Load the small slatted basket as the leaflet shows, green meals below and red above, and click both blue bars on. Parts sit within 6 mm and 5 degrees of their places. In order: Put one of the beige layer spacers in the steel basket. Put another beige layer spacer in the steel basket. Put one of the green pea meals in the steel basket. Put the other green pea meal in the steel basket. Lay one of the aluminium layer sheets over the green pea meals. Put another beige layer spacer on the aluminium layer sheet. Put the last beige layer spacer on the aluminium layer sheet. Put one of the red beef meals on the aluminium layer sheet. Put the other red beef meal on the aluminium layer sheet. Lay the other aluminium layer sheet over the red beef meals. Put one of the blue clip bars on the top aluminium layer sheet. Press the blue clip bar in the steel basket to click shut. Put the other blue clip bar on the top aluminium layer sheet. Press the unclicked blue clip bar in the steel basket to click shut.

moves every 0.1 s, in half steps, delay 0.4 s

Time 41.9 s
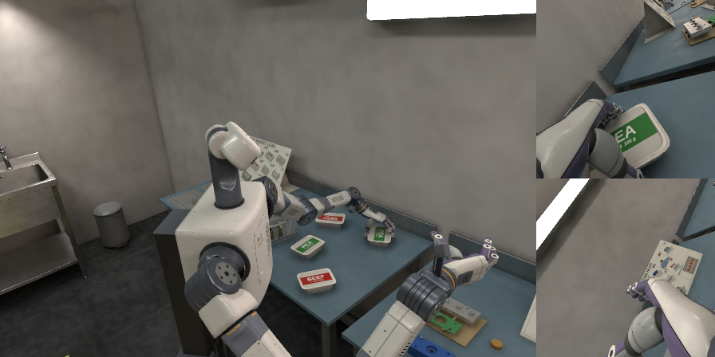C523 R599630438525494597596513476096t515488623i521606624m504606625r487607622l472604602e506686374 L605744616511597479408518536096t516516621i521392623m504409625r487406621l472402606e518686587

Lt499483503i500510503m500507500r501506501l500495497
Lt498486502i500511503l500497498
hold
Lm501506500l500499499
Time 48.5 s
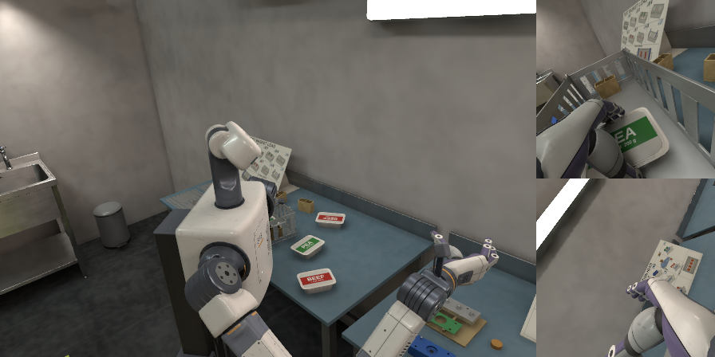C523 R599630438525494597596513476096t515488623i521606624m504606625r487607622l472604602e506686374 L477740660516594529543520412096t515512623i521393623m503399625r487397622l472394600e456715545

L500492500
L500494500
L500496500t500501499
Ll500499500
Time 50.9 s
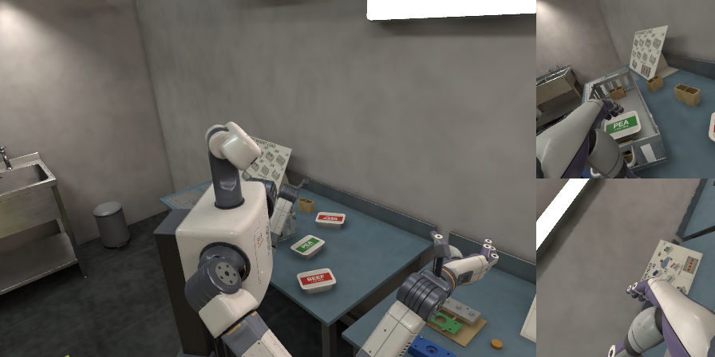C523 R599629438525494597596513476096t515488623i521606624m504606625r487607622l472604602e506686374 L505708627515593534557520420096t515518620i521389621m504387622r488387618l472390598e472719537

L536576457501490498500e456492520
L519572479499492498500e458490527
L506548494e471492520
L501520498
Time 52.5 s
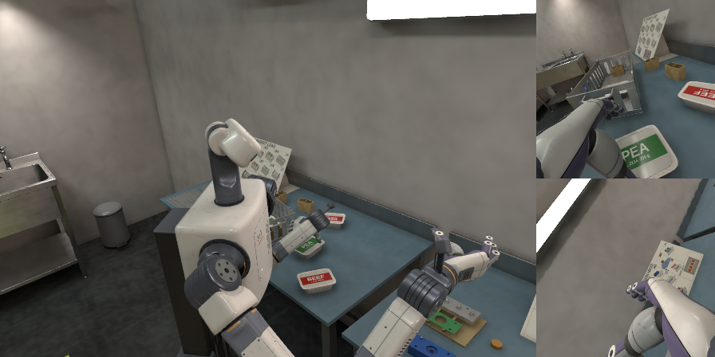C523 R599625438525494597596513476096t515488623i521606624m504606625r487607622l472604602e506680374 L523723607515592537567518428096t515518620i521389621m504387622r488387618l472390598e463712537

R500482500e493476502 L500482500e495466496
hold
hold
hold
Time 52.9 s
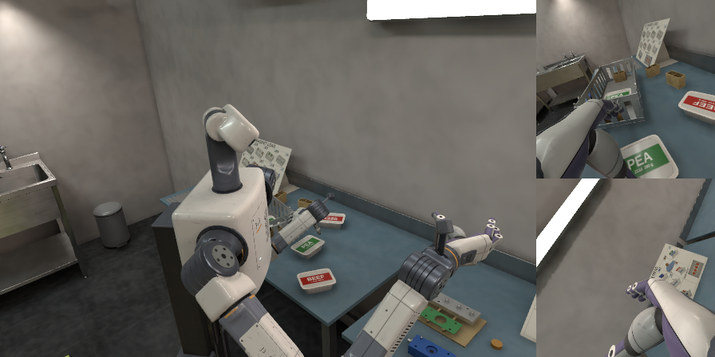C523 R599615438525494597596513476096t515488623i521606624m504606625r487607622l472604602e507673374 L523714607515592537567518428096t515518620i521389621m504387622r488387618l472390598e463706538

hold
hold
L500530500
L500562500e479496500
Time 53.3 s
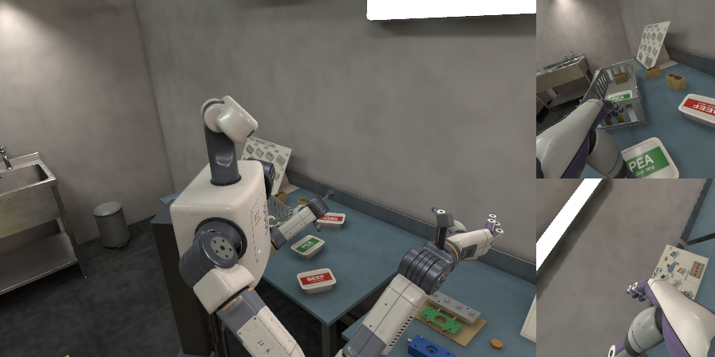C523 R599613438525494597596513476096t515488623i521606624m504606625r487607622l472604602e506670374 L523712607515592537567518428096t515518620i521389621m504387622r488387618l472390598e463702537

L500576500e469492511
L499566502e478492512
L500542500
hold
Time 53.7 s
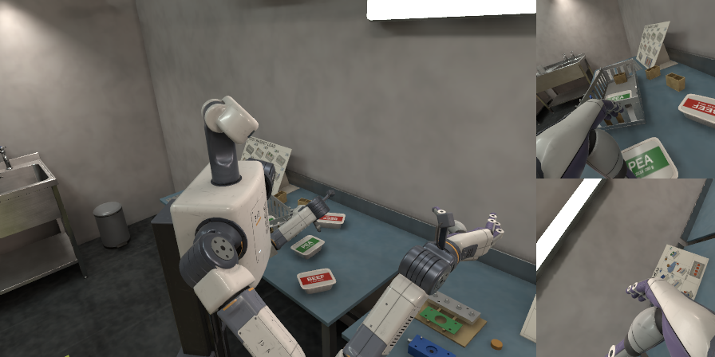C523 R599613438525494597596513476096t515488623i521606624m504606625r487607622l472604602e506670374 L523715607515592537567518428096t515518620i521389621m504387622r488387618l472390598e461701536

L501502498
hold
hold
L502526507
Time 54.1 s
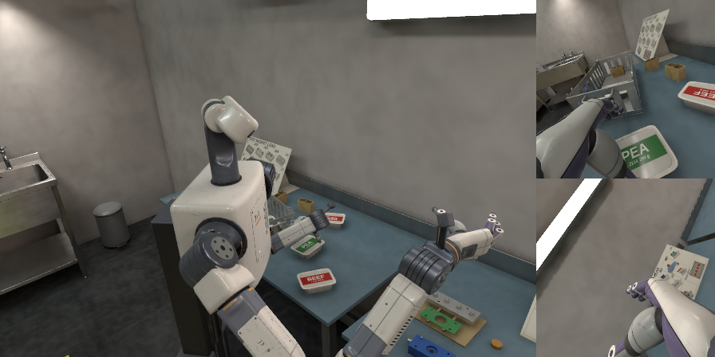C523 R599613438525494597596513476096t515488623i521606624m504606625r487607622l472604602e506670374 L523726607515592537567518428096t515518620i521389621m504387622r488387618l472390598e458700538

L503550509
L503566509e498500508
L505562506e491494531
L501556504e485490541
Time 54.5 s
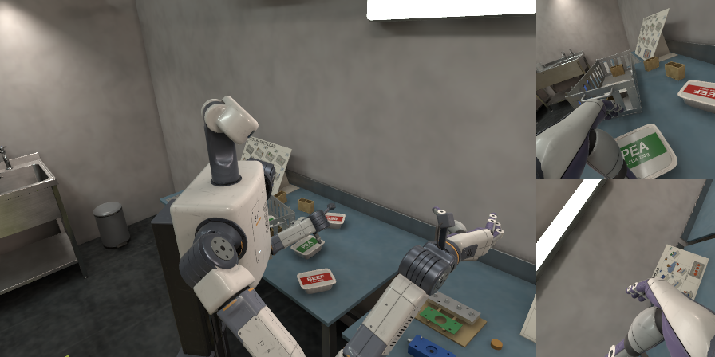C523 R599613437525494597596513476096t515488623i521606624m504606625r487607622l472604602e506670374 L524726606515592537567518428096t515518620i521389621m504387622r488387618l472390598e458700537

L499546502e488490538
L498528499e493494523
L500510500
hold
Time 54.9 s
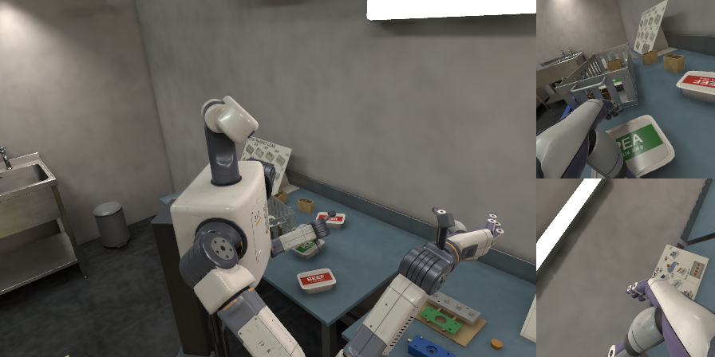C523 R599613437525494597596513476096t515488623i521606624m504606625r487607622l472604602e506670374 L524738608515592537567518428096t515518620i521389621m504387622r488387618l472390598e458700540

Lt500496502i500505503m500506503r500506503l500506504
Lt500489504i500512504m500512503r500512503l500510506
L500500500t500489505i500513504m500512503r500512503l500510506
Lt500491503i500511502m500511501r500510501l500503502
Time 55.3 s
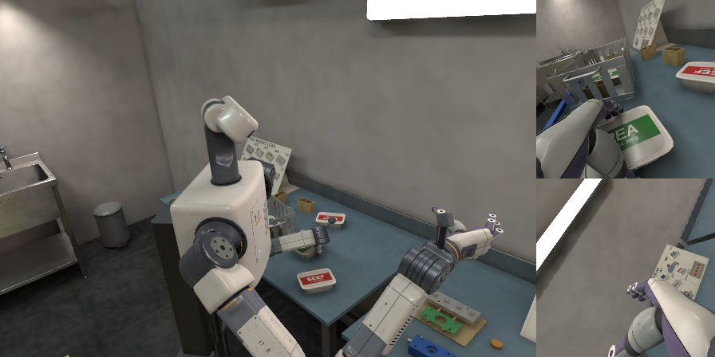C523 R599613438525494597596513476096t515488623i521606624m504606625r487607622l472604602e506670374 L524744608515592537567518428096t515518620i521389621m504387622r488387618l472390598e456699545

Lt500505498i500502501m500513501r500513500l500495497
Lm500512500r500512500
Lm500512500r500512500
Lt499491503i500506501m500497500r500499500
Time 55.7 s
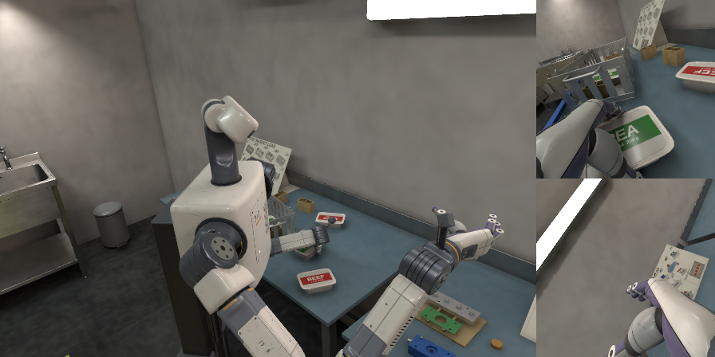C523 R599613438525494597596513476096t515488623i521606624m504606625r487607622l472604602e506670374 L524744608515592537567518428096t515512623i521398625m504398625r488397621l472398603e456699545

Lt499481505i500510501m500497500r500494500
Lt500473506i500512502m500497500r500492500l500501501
Lt501478504m500502500r500502500
Lt501482504i499515502m500505500r500504501
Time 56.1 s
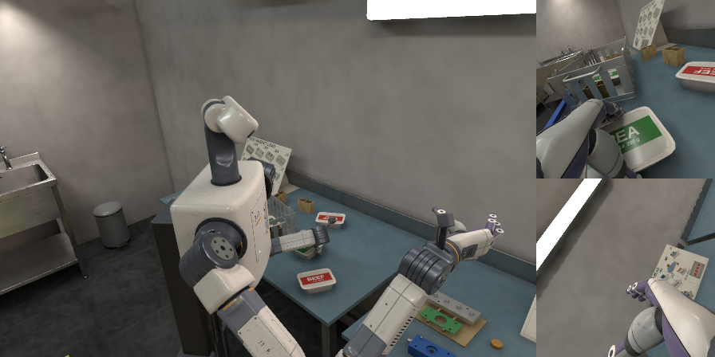C523 R599613438525494597596513476096t515488623i521606624m504606625r487607622l472604602e506670374 L524744608515592537567518428096t516517621i521399625m504411625r488410621l472393600e456699545

Lt500485503i499518503r500505501l500502502
Lr500505501
Li499516502r500503500
hold
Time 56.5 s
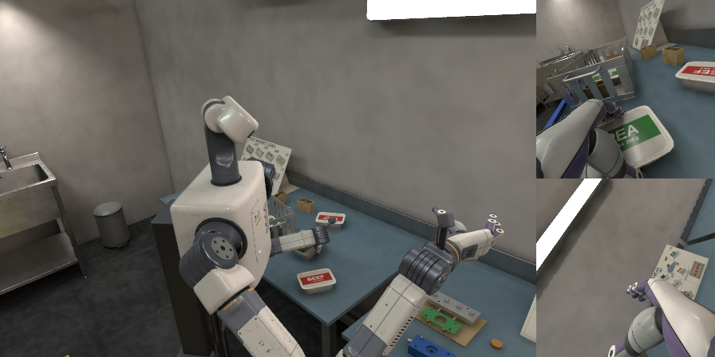C523 R599613437525494597596513476096t515488623i521606624m504606625r487607622l472604602e506670374 L524744608515592537567518428090t515508624i521398625m504407626r488403621l472393601e456699545

L500482500
L500448500r500504501l500499499
L499414502e495496515
L496390505e497494524
L490384512e499492531
L483386520500502500500e498490535
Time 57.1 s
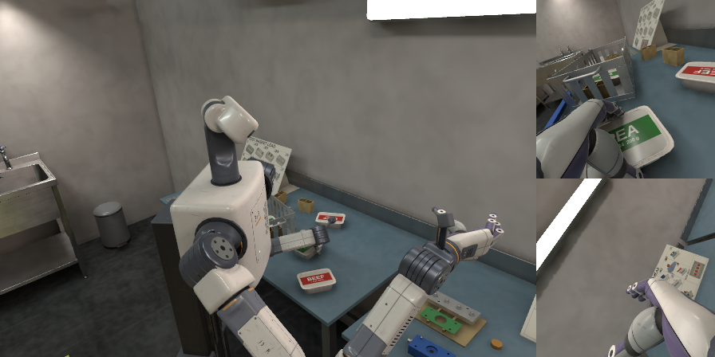C523 R599613438525494597596513476096t515488623i521606624m504606625r487607622l472604602e506670374 L524742608515592537567518428091t516510624i521400625m504408626r488405621l472395602e456699545

L475394534500504500500e490486541
L465402546500506500500e480480544
L455412557500508500500e471474546
L444422566500508500500e464472541
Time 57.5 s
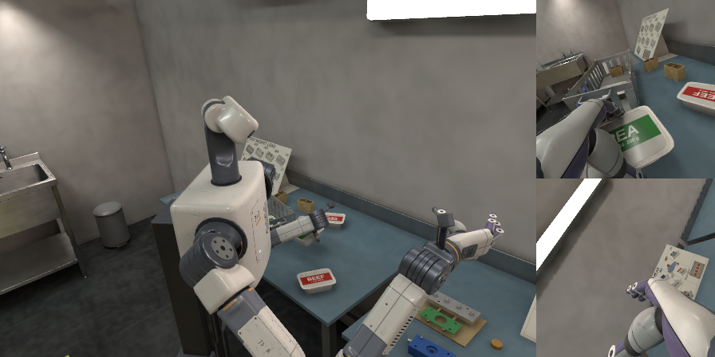C523 R599613437525494597596513476096t515488623i521606624m504606625r487607622l472604602e506670374 L523721610515592537567518428091t516510623i520400625m504408626r487405622l472394601e455697550

L439434575500508500500e458470533
L435444581502508501500e456468528
L432454584502508501500e454466521
L430464585502508501500t498483503i500516502r500502500l500499500e455466518
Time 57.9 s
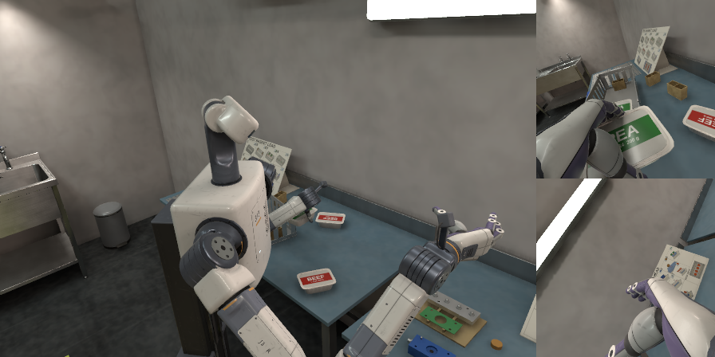C523 R599613438525494597596513476096t515488623i521606624m504606625r487607622l472604602e506670374 L516702619517592536564517425091t516510623i520400625m504408626r487405622l472394601e450693559

L429472587500508500500e456466514
L427480588500508500500e459466512
L426488590502508501500r500503500l500502501e461468511
L426498590502508501500e465470510
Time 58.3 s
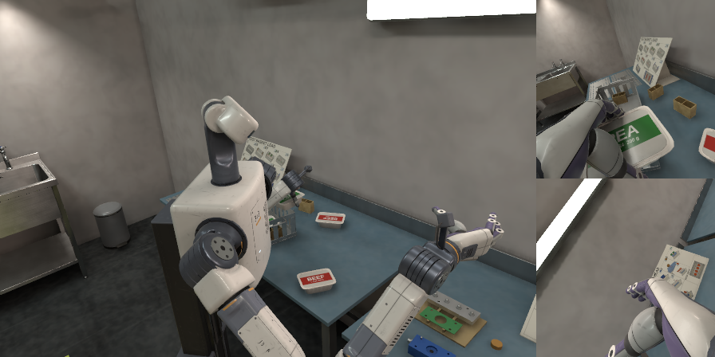C523 R599613438525494597596513476096t515488623i521606624m504606625r487607622l472604602e506670374 L503692636519592535559518421091t516510623i520400625m504408626r487405622l472394601e441686563

L428506591502508501500e472472510
L426514590502508501500t501483503r500504501l500499499e476472511
L427522588502506501500e481474515
L427528587500506500500e486474519
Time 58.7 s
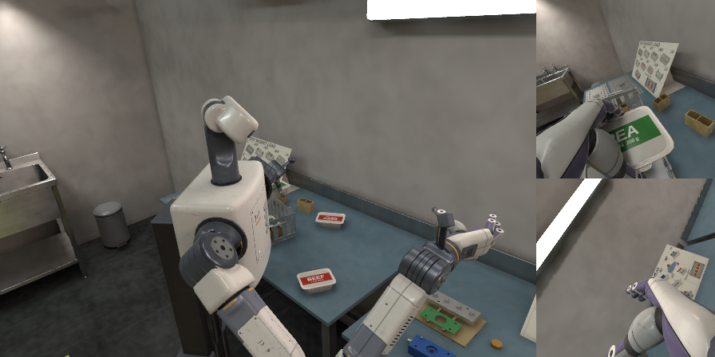C523 R599613438525494597596513476096t515488623i521606624m504606625r487607622l472604602e506670374 L490689651520592533555517418091t514510623i521400625m504408626r487405621l472394601e435681565

L429532587500508500500e490474524
L429536587502508501500e496474528
L440546574502506501500i500516502r501502500e501480525
L455554551502506501500e507492517
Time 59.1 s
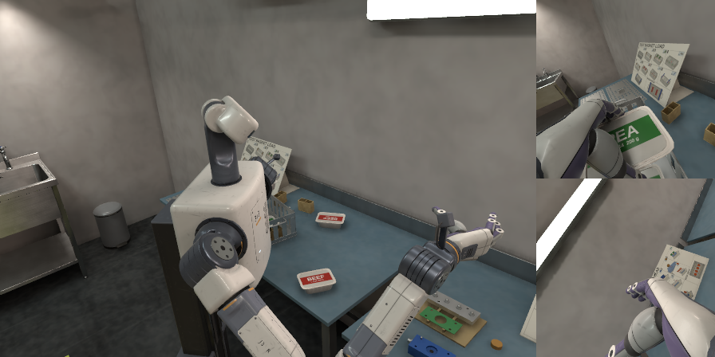C523 R599613438525494597596513476096t515488623i521606624m504606625r487607622l472604602e506670374 L474691671522592532550518415090t515509623i521401625m504408626r487406622l472394601e429674569

L475548528e508502507
L491528510
L500510500
hold
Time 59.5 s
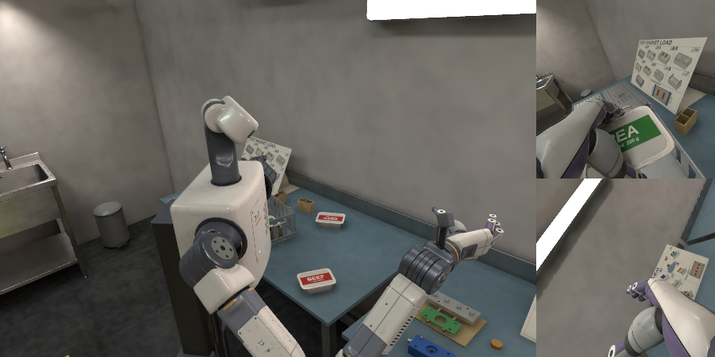C523 R599613438525494597596513476096t515488623i521606624m504606625r487607622l472604602e506670374 L462699687524592531545517413090t515509623i521401625m504408626r488406622l472394601e429670574

hold
hold
Lt501484503r500503500
L500500500
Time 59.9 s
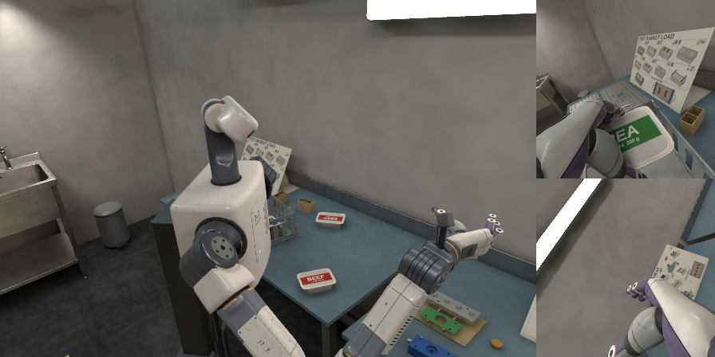C523 R599613438525494597596513476096t515488623i521606624m504606625r487607622l472604602e506670374 L460704689524592531544518412090t515509623i521401625m504408626r488406621l472394601e430670574

hold
hold
hold
L501532498
L501566498
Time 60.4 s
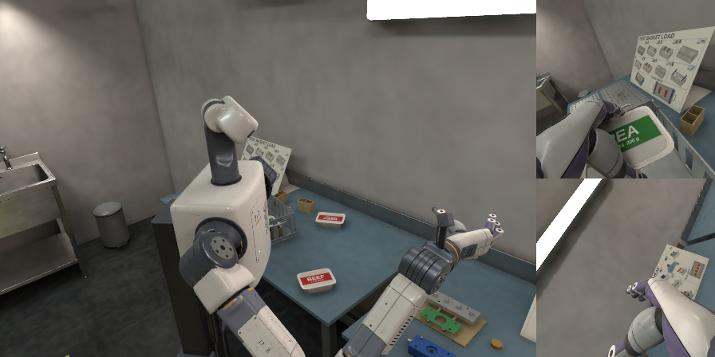C523 R599613438525494597596513476096t515488623i521606624m504606625r487607622l472604602e506670374 L460704689524592531544518412090t516509623i521401625m504409626r488406621l472394601e430671574

L501596498
L500602500499500502500
L501606498
L501598498
L501578498
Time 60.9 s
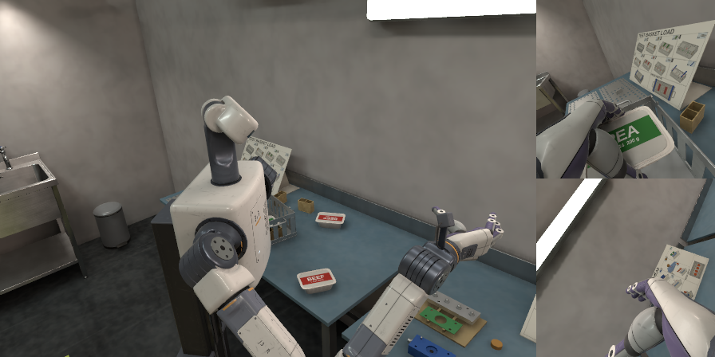C523 R599613438525494597596513476096t515488623i521606624m504606625r487607622l472604602e506670374 L460713689524592531544518412090t516509623i521401625m504409626r488406621l472394601e433674573

L500554500
L500538500
L501532498t500489503i499512502m500503500
L499518498t500496501i500504501m500501500r500501500
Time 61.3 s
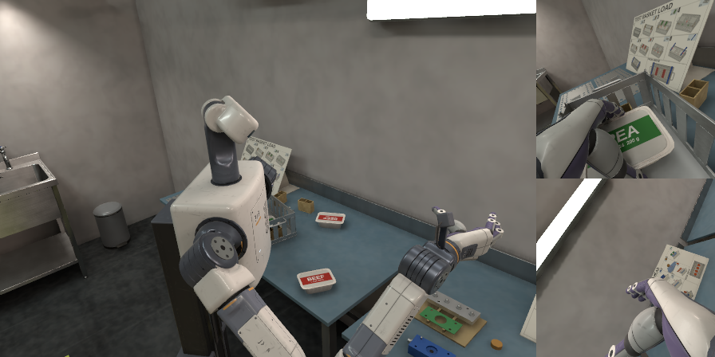C523 R599613438525494597596513476096t515488623i521606624m504606625r487607622l472604602e506670374 L460733689524592530544518412090t516509623i521401625m504409626r488406621l472394601e440680573

L498506499t500501500i500499500m500499500r500499500l500499499
Lt500501500i500497500m500496500r500496500l500497498
Lt500501500m500496500r500496500l500498499
Li500498500l500502501
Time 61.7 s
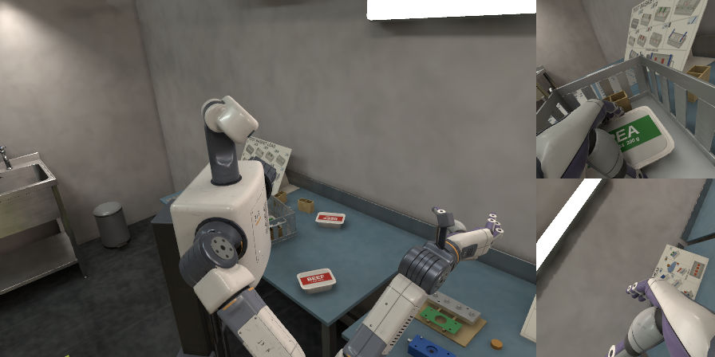C523 R599613438525494597596513476096t515488623i521606624m504606625r487607622l472604602e506670374 L460742689523592530544518412091t516511623i521401625m504409626r488406621l472394601e443681574

L500500500t499494502i500507502m500502500r500505500l500509506
Lt499487503i500511502m500505499r500506500l500515508
Lt500479504i500515502m500507499
Lt500478504l500497498
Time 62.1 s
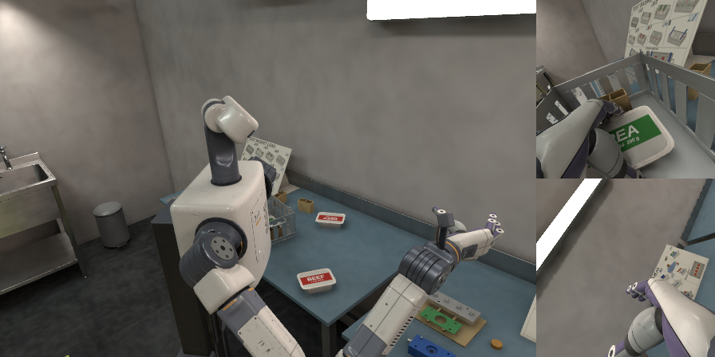C523 R599613437525494597596513476096t515488623i521606624m504606625r487607622l472604602e506670374 L460742689523592531544518412096t516514622i521396625m504405626r488403621l472392599e443681574

Lt500486503i500508502m500503500l500496498
Lt499498501i500502501m500501500r500501500l500499499
Lt499505498i500499500m500498500r500499500
Lt499506498i500498500m500497500r500497500l500501500
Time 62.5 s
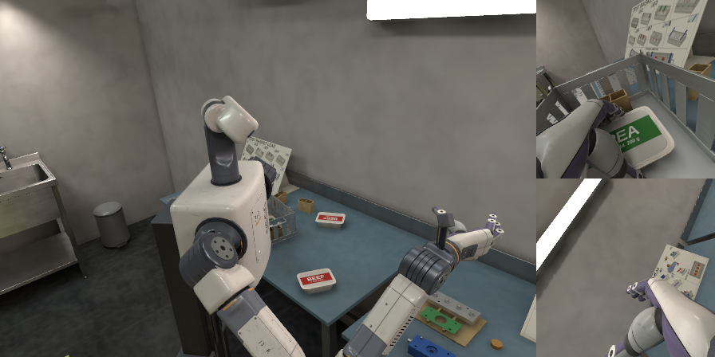C523 R599613438525494597596513476096t515488623i521606624m504606625r487607622l472604602e506670374 L460741689523592531544518412093t516512623i521400625m504408625r488406621l472400605e443681574

hold
L501500498
Lt500503498i500496498m500494500r500494500l500496498
L501498498t500499500i500495498m500487499r500487499l500494496
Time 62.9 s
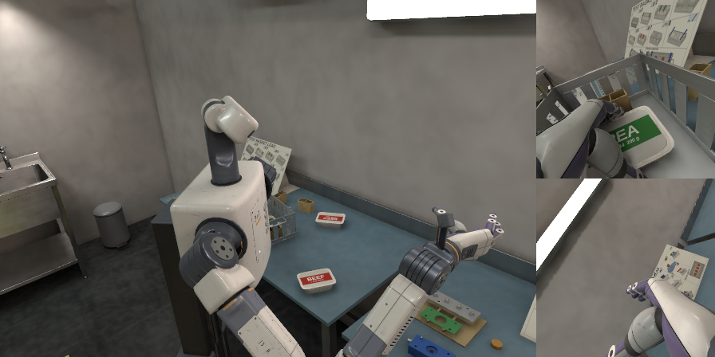C523 R599613438525494597596513476096t515488623i521606624m504606625r487607622l472604602e506670374 L460741689523592531544518412096t516513622i521398625m503406625r488405621l473398603e443681574

L502496501t500498501r500489499l500494496
L500494500i500498499m501493499l500499499
L500490500t500501500i500498499m501495499r500496499l499500500
L500492500i500499499m501497499
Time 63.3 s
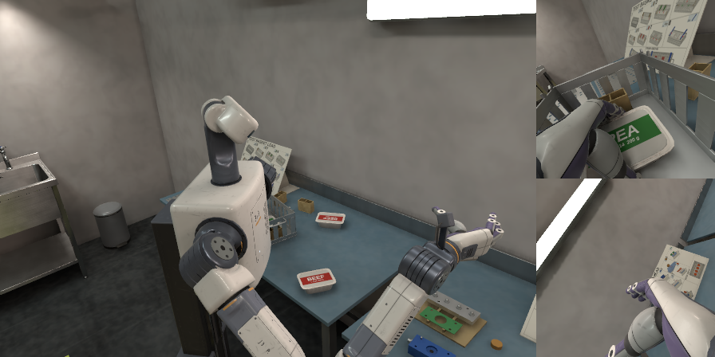C523 R599613438525494597596513476096t515488623i521606624m504606625r487607622l472604602e506670374 L460742689523592531544518412096t515517621i521394624m503401625r488400621l472395602e443682574

L500494500t500502499l500499500
Ll500499500
hold
hold
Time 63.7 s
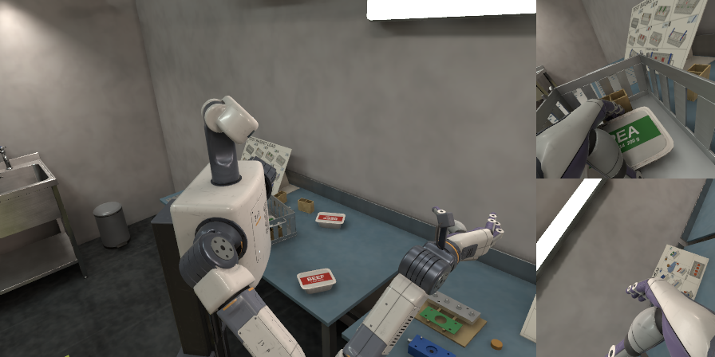C523 R599613438525494597596513476096t515488623i521606624m504606625r487607622l472604602e506670374 L460740689523592531544518412096t515515622i521391623m504391624r488391620l472392599e443681573

R478496483 L500468500
R454490465 L504438501e470482497
R435486447 L519418506503502497500
R426484440 L539420510506506495500
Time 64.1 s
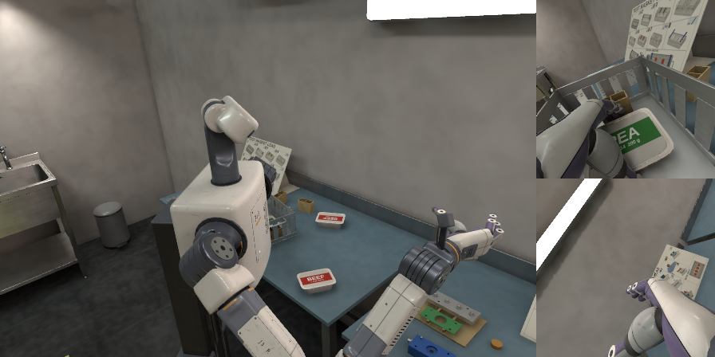C523 R599613438525494597596513476096t515488623i521606624m504606625r487607622l472604602e506670374 L460740689523592531544518412096t515517621i521390622m504389623r487389619l472391599e443681573

R425484439 L562416517508510494500
R427484444 L576414523510514495500
R439486454 L582414525512514495500
R451488462 L582412525512514495500
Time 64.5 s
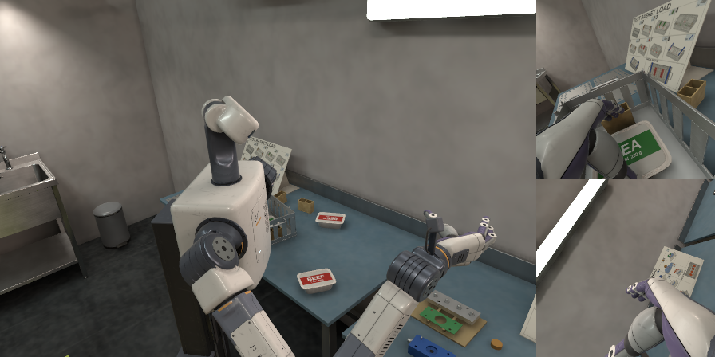C523 R588611429526494596596513475096t515488623i521606624m504606625r487607622l472604602e497670366 L463726690525591532543519412096t515517621i521390622m504389623r487389619l472391599e438678574

R471492479 L580414525511514493500
L580412525511514493500
R500500500 L582414525511514493500e517474541
L582416525511514493500
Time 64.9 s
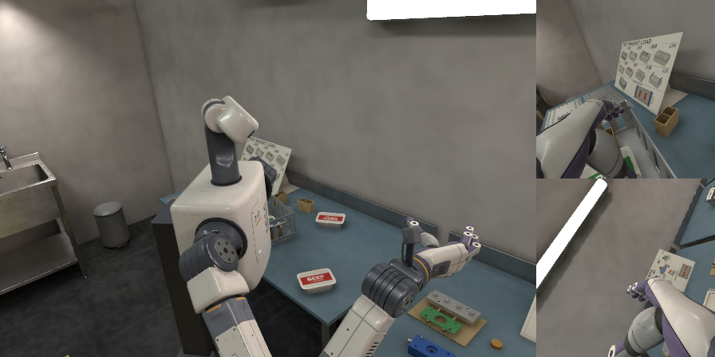C523 R575608419526494596596513475096t515488623i521606624m504606625r487607622l472604602e485668358 L479709695531588536536524410096t515517621i521390622m504389623r487389619l472391599e440676578

L580414525511514493500
L578412524511514493500
L569422521508512494500
L557436518508510494500
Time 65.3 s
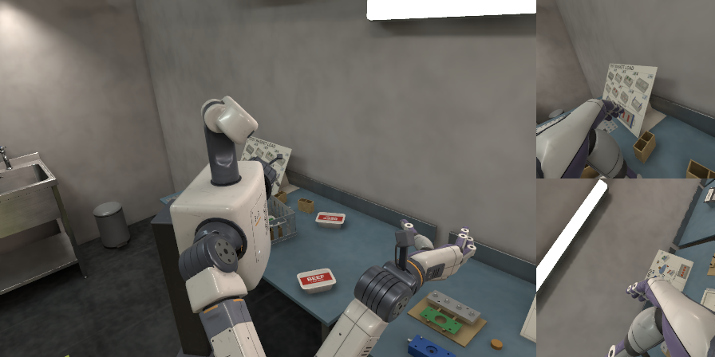C523 R574608418525494597596513476096t515488623i521606624m504606625r487607622l472604602e484668357 L496691700539583539528529409096t515517621i521390622m504389623r487389619l472391599e444671586

L534462511
L513486504502504499500
hold
hold
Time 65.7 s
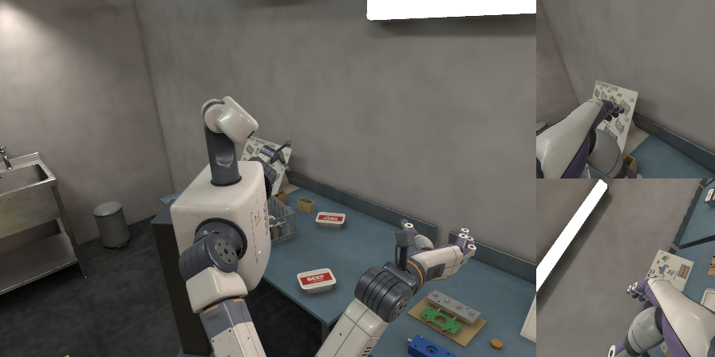C523 R574608418525494597596513476096t515488623i521606624m504606625r487607622l472604602e484668357 L509677704545580540522533408096t515517621i521390622m504389623r487389619l472391599e448667592

hold
hold
hold
R501500498
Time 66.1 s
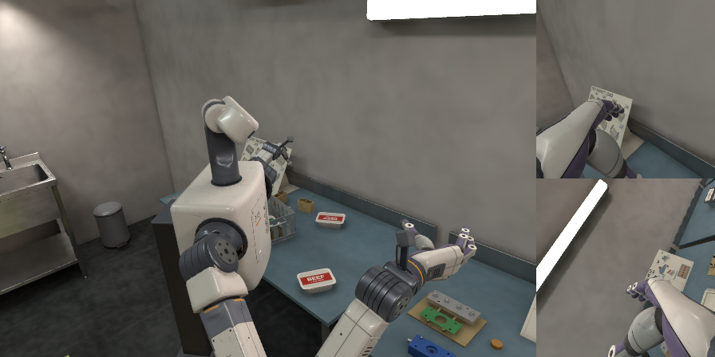C523 R574608418525494597596513476096t515488623i521606624m504606625r487607622l472604602e484668357 L512674705547579540520535408096t515517621i521390622m504389623r487389619l472391599e450665595

R501500496
hold
hold
hold
hold
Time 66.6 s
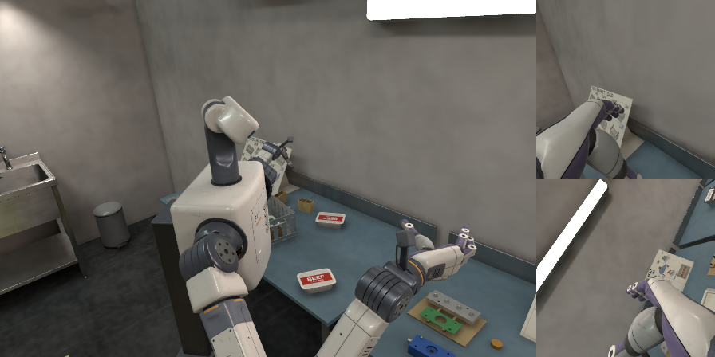C523 R574608418525494597596513476096t515488623i521606624m504606625r487607622l472604602e484668357 L512674705547579540520535408096t515517621i521390622m504389623r487389619l472391599e450665595

B499501506
B498502517
B497502529
B496503540
B495505551
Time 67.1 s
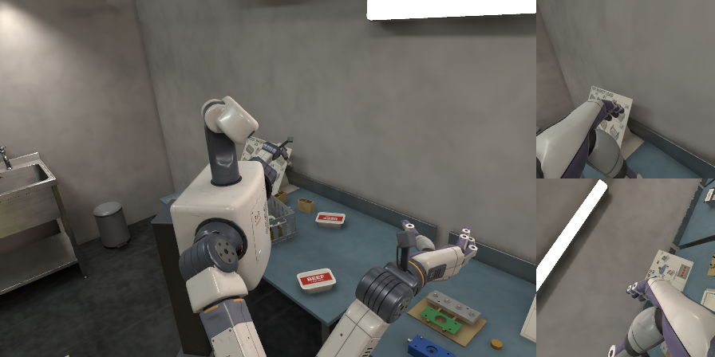C523 R574608418525494597596513476096t515488623i521606624m504606625r487607622l472604602e485668358 L510674705547579540521535409096t515517621i521390622m504389623r487389619l472391599e449665595

B493506560
R499500504 B493507567
B493509573
B493509576
